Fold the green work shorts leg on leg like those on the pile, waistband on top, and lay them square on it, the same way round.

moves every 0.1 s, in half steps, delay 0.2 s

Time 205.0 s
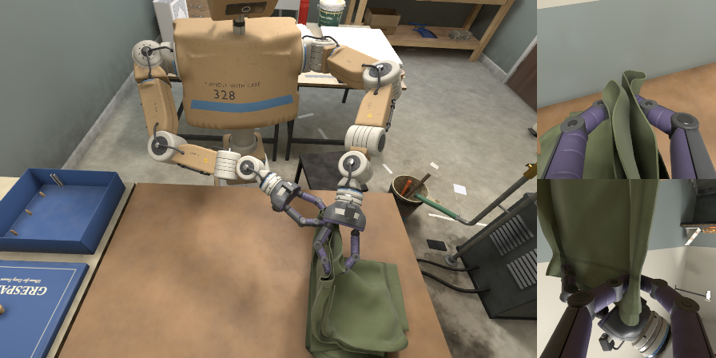C550 R537644335578516439562500579000t500499646i500516645e428640397 L538642304474550417405500530001t500510644i500493643e577590413

hold
hold
L497496502
hold
hold
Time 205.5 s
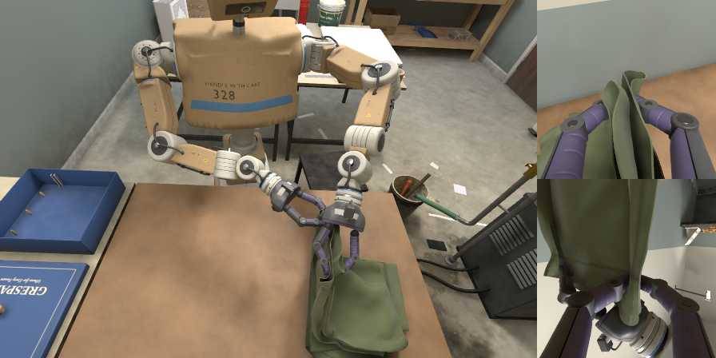C550 R537643335578516439562500579000t500499646i500516645e428640397 L537641304474550417405500530001t500510644i500493643e576590412

hold
hold
hold
hold
hold
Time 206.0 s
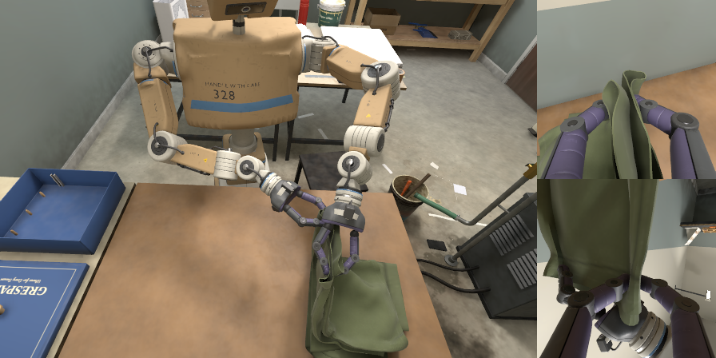C550 R537643335578516439562500579000t500499646i500516645e428640397 L537641303474550417405500530001t500510644i500493643e576590412

hold
hold
hold
hold
hold
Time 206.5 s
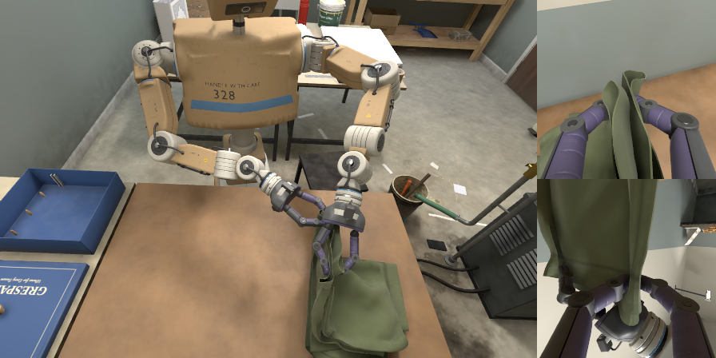C550 R537643335578516439562500579000t500499646i500516645e428640397 L537641303474550417405500530001t500510644i500493643e576590412

hold
hold
hold
R481506507500502500500 L481506507498506494500
R466514510501504502500 L464516511498510489500
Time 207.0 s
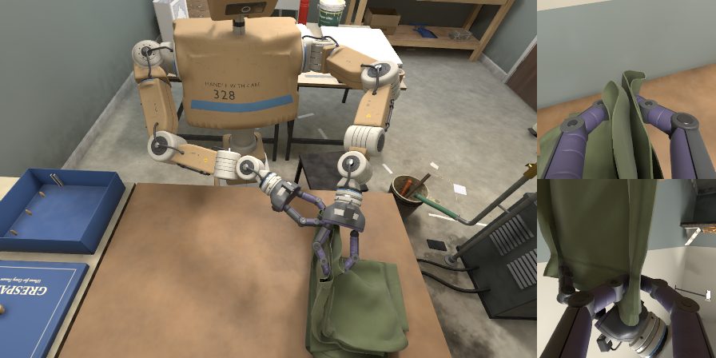C550 R537643335578516439562500579000t500499646i500516645e428640397 L537641303474550417405500530001t500510644i500493643e576590412

R457520511502504503500 L455520512498512485500
R457520511502504503500 L454522513498512485500
R456524513 L455526514498514485500
R458524512503504501500 L455526514496514486500
R456526513504504502500 L455528514496512486500
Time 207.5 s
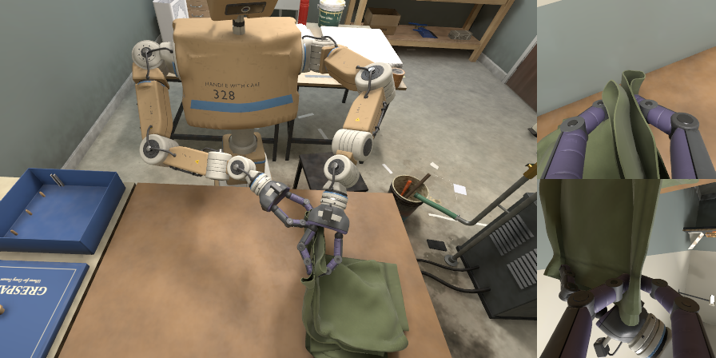C550 R527649337575519437564500577000t500499646i500516645e419645398 L527647306471551419409512540001t500510644i500493643e571592410

R456526513502504503500 L455528514496512486500
R455528514502504503500 L452528514496514486500
R455530514501504502500e461512510 L452530514496514486500
R455532514501504502500 L451534517496514486500
R453534516502504503500 L451534517496514486500
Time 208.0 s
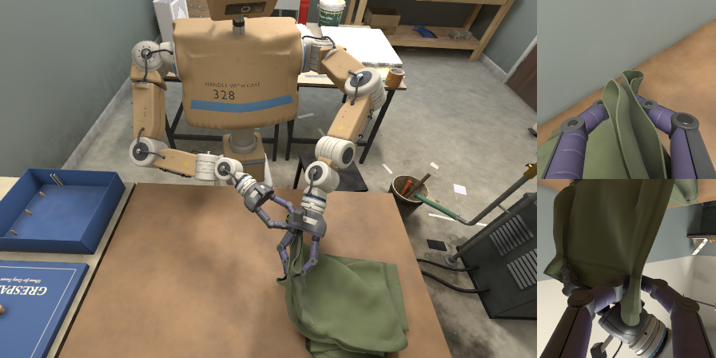C550 R517657340573522435567500575000t500499646i500516645e411649400 L516655308468552421416524549001t500510644i500493643e566594408

R451536517504504502500 L451536517496514486500
R451536517503504501500 L449536516494512487500
R450538515501504502500 L447540517494512487500
R450540515502504503500 L447542517496514486500
R450540518502504503500 L449540516496514486500
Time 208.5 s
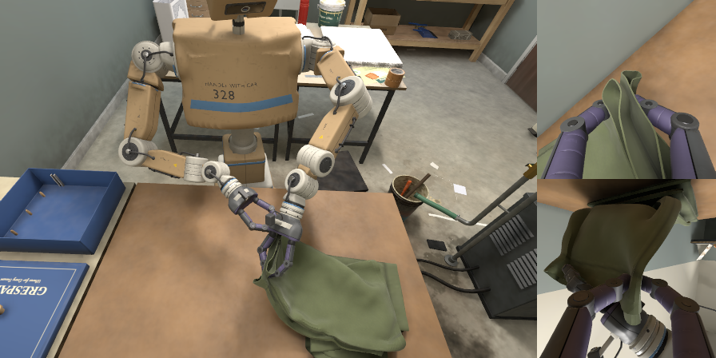C550 R503668344570525433570500572000t500499646i500516645e398653405 L501667312465554423427537558001t500510644i500493643e555600406

R452540518501504502500 L450540518494514487500
R470524512501504502500 L468522513
L491506508498502497500
L502498503
hold
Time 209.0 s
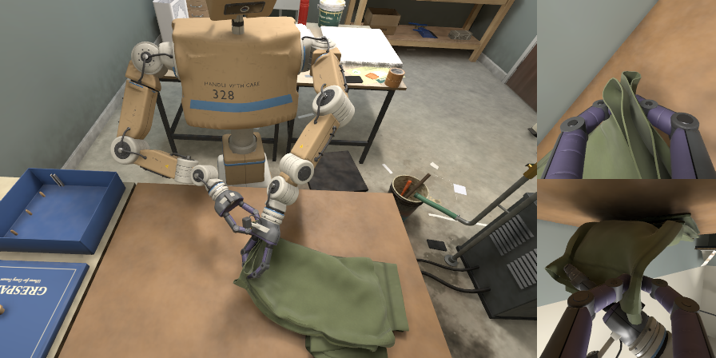C550 R493676346567528431572500570000t500499646i500516645e391655410 L491675314464554424436545563001t500510644i500493643e547606406

hold
hold
hold
L505496504
L508496505
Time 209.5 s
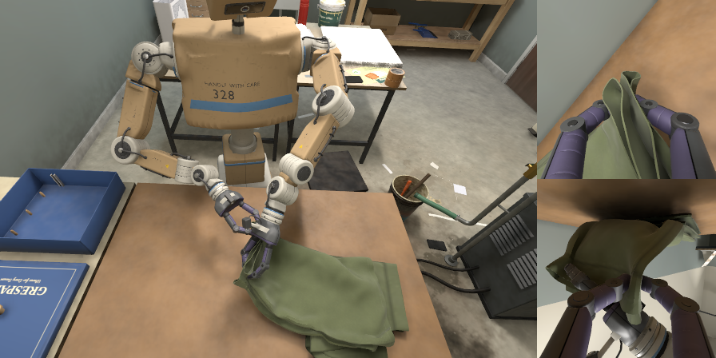C550 R493676346567528431572500570000t500499646i500516645e391656410 L491675314464554424436545563001t500510644i500493643e547606405

hold
hold
hold
hold
hold
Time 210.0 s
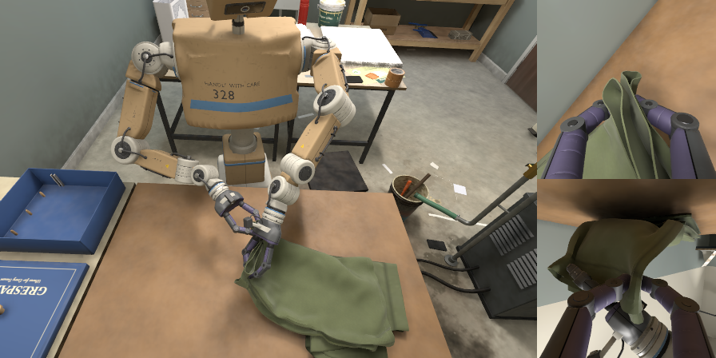C550 R493676346567528431572500570000t500499646i500516645e391656410 L492675315464554424436545563001t500510644i500493643e548606405

hold
hold
hold
hold
Re498484482
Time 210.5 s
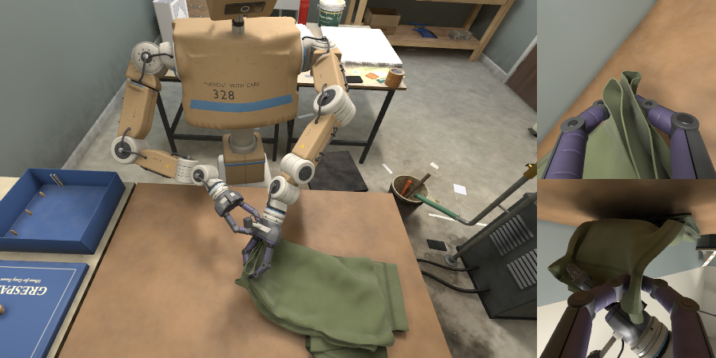C550 R493676346567528431572500570000t500499646i500516645e391656410 L492675315464554424436545563001t500510644i500493643e548606405

R502496503e495464463
Re497450454
Re501446452
Re506444454
Re510444456
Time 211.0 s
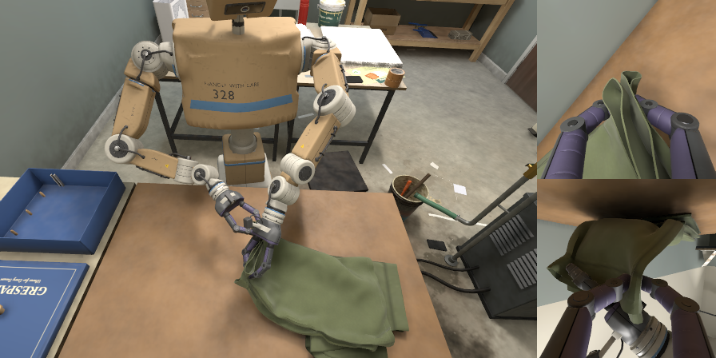C550 R493676346567527431572500570000t500499646i500516645e390650404 L492675314464554424436545563001t500510644i500493643e548606405

Re516442459
Re521442463
Re527440464
Re529442467
R505486504507510493500e528468480 L504486502504494502500
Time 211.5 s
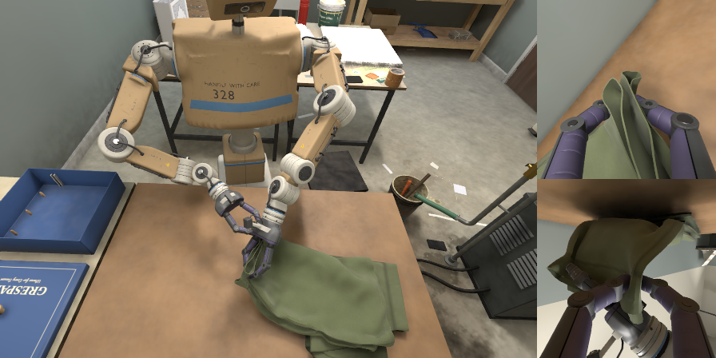C550 R493676346567527431572500570000t500499646i500516645e395632392 L492675315464554424436545563001t500510644i500493643e548605405

R509474504515522486500e526494493 L510470501506486506500
R514466503515526483500e526510500 L513462501507482507500
R517464504514528481500e529512501 L514460500507482507500
R518464503513528483500 L516462499508482509500
R520462502511526484500 L518462498508480509500
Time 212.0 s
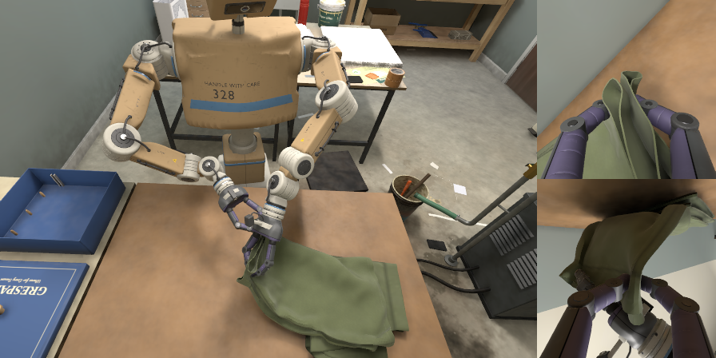C550 R496670346558528423581484556000t500499646i500516645e401629389 L494669314470556423427538557001t500510644i500493643e548601405

R522462500509524485500 L518460498508480509500
R522462500508524486500 L518458498508480509500
R522460500505522490500 L521458499506480510500
R522460500502520492500 L522460498505480508500
R523460499501520494500 L522458498506480510500
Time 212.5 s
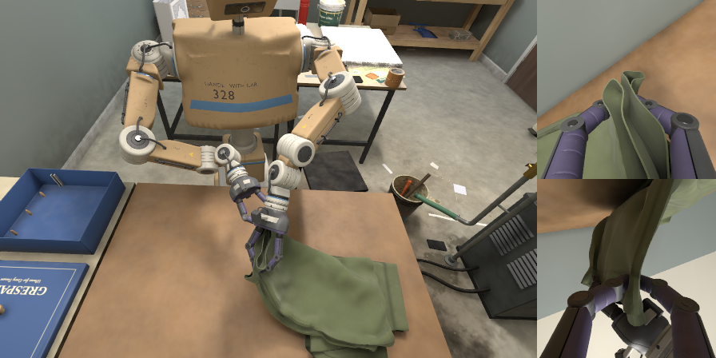C550 R501661345544528415588469535000t500499646i500516645e412630389 L499659313478559423415528545001t500510644i500493643e549595406

R525456498502518496500 L522456498505480511500
R528456499502518496500 L526456496505480511500
R529456498501516497500 L526454496505478511500
R531454497499516498500 L528456496505478511500
R531454497502516499500 L530454495503478512500
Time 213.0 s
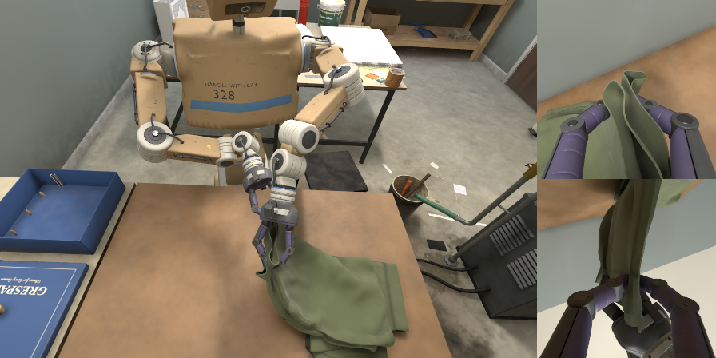C550 R507652344532528410591465522000t500499646i500516645e423628390 L505650311485561422407518532001t500510644i500493643e550590406

R534454497502514499500 L530454495504480514500
R534454497502514499500 L533454496504480514500
R536452496500514500500 L535452495503478512500
R535454495500512500500 L535454495503478512500
R521468499 L521468499501486509500
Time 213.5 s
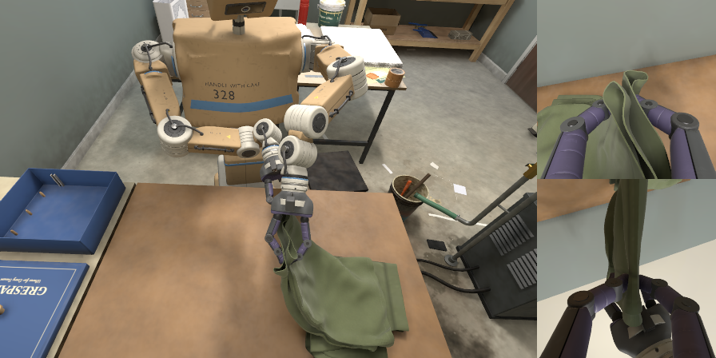C550 R515640342520529406593464508000t500499646i500516645e437625393 L514639309493563422401505513001t500510644i500493643e551585408

R507484503500502500500 L508484502
L498496504500498500500
hold
R497498502499500498500
L499496503
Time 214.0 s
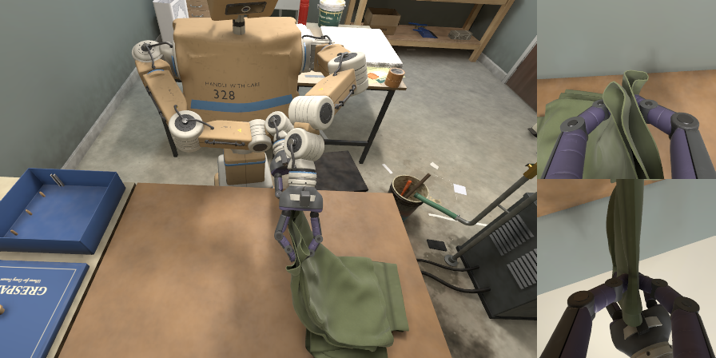C550 R519635341515530406593465504000t500499646i500516645e445623396 L518634308496563422400500505001t500510644i500493643e551583408

hold
hold
hold
hold
R497496502 L496498505
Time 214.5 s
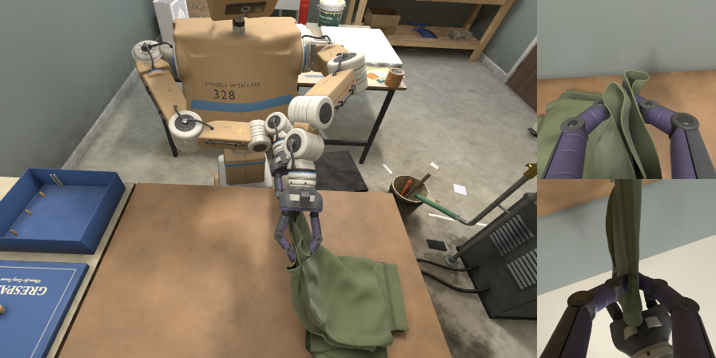C550 R519635341516529406593464504000t500499646i500516645e445623396 L518634308496563422400500505001t500510644i500493643e551583408

hold
R497496502 L496496505
R497496502
hold
hold
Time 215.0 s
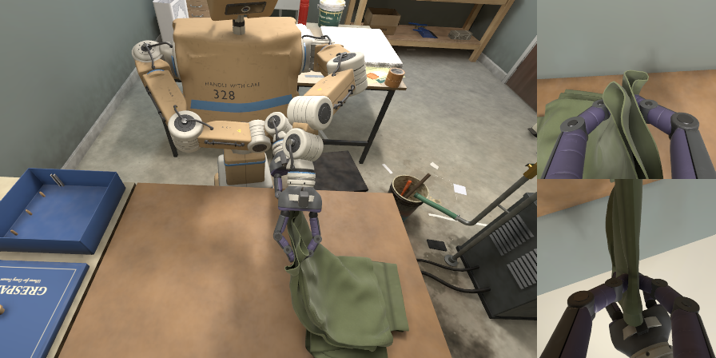C550 R519635341516529406593464504000t500499646i500516645e445623396 L517634308496563422400500505001t500510644i500493643e551583408

hold
hold
hold
hold
hold
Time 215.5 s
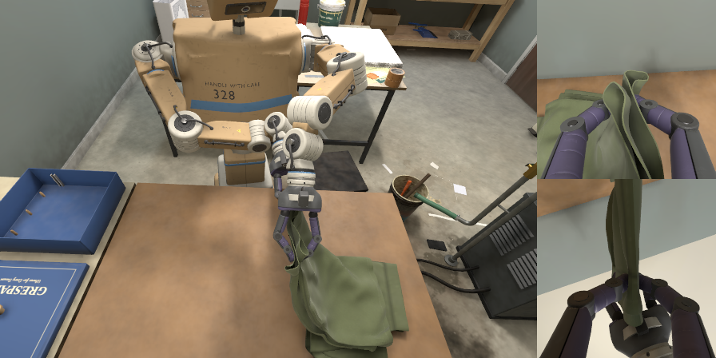C550 R519635341516529406593464504000t500499646i500516645e445623396 L517634308496563422400500505001t500510644i500493643e551583408

hold
hold
hold
hold
hold
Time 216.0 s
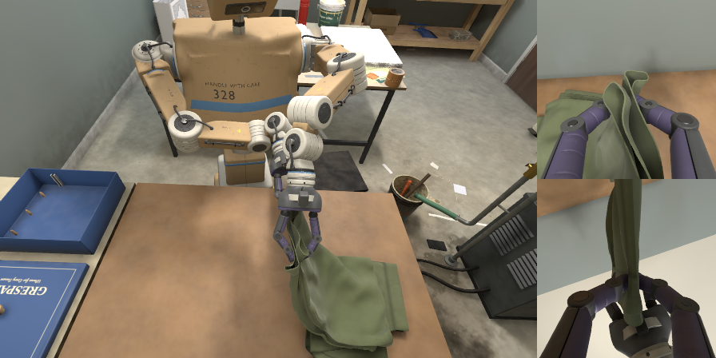C550 R519635341516529406593464504000t500499646i500516645e445623396 L517634308496563422400500505001t500510644i500493643e551583408

hold
hold
hold
hold
hold
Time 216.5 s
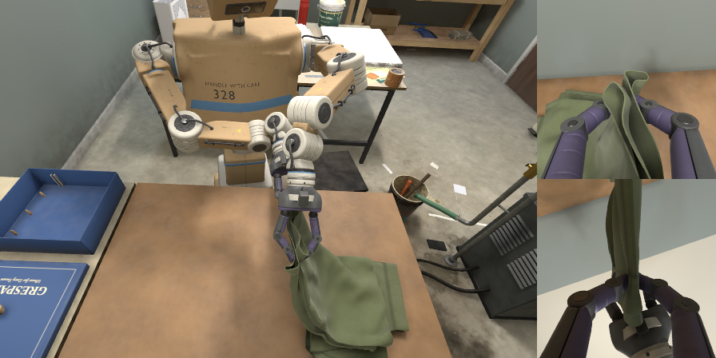C550 R519635341516529406593464504000t500499646i500516645e445623396 L518634308496563422400500505001t500510644i500493643e551583408

hold
hold
hold
hold
hold
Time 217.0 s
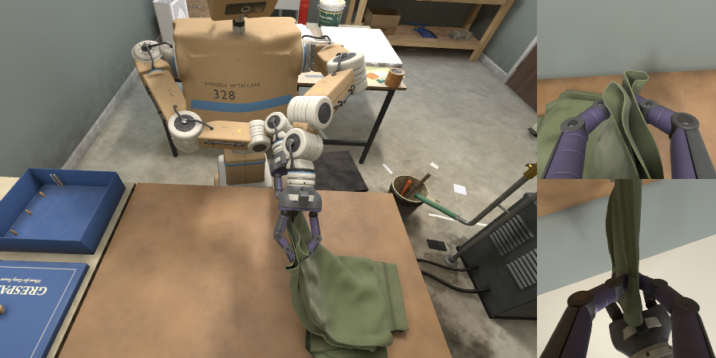C550 R519635341516529406593464504000t500499646i500516645e445623396 L518634308496563422400500505001t500510644i500493643e551583408

hold
hold
hold
hold
hold
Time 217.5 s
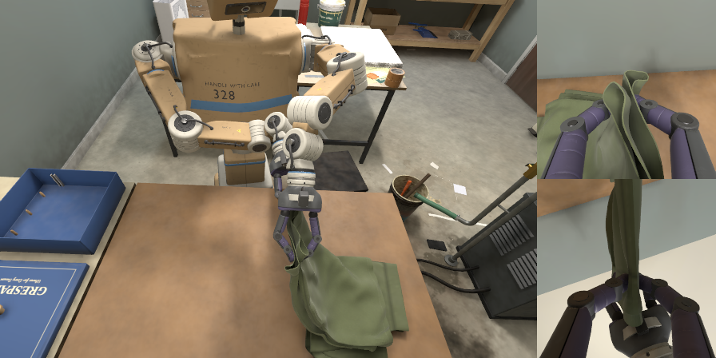C550 R519635341516529406593464504000t500499646i500516645e445623396 L517634308496563422400500505001t500510644i500493643e551583408

hold
hold
hold
hold
R493474507498498501500 L495476508500496504500
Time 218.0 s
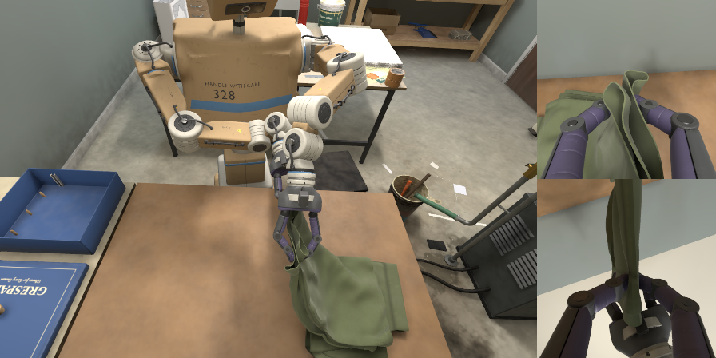C550 R519635341516529406593464504000t500499646i500516645e445623396 L517634308496563422400500505001t500510644i500493643e551583408

R489452509497496502500 L490454511502492511500
R486442511495496503500 L487442513501490513500
R486444511495498503500 L485444514501490513500
R487444513495498503500 L488446515501490513500
R490446514495496503500 L489448516501490513500
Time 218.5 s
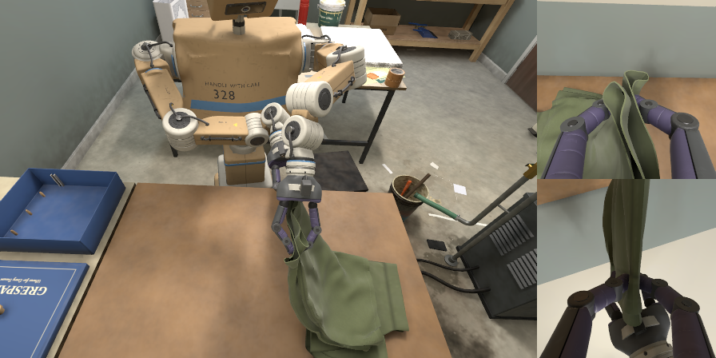C550 R517627342517527405594466507000t500499646i500516645e443620394 L516625309496563423400493499001t500510644i500493643e549579409

R490446514495496503500 L489446516501488513500
R488446515495496503500 L489448516501488513500
R488448515495498503500 L490448518501490513500
R489448516496498505500 L491450520503490512500
R489450516498498504500 L493452519503490512500
